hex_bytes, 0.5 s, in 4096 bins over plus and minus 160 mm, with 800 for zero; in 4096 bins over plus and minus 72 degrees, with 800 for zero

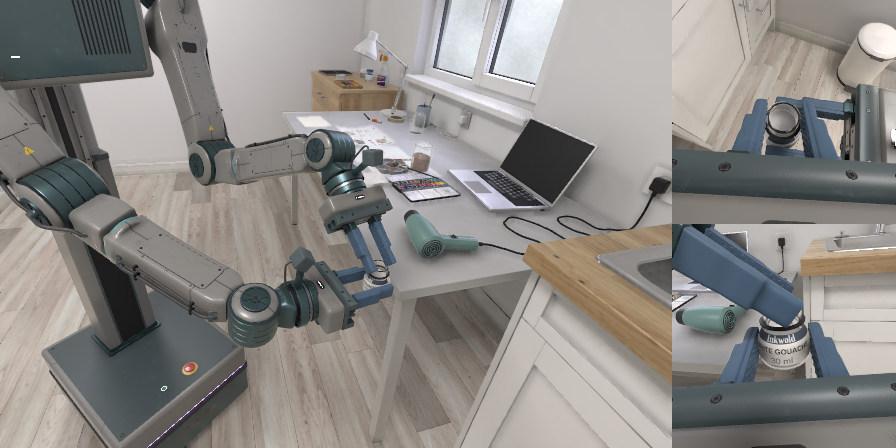R 91 381 451, 88 5 47, 47 0 -88, 43. L 90 342 452, 43 64 -64, -83 0 -56, 30. Camera 528, 3 52 85, 100 -6 0

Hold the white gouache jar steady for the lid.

7FE8078077FF7FD804B3A7FB7FF80480080080090A
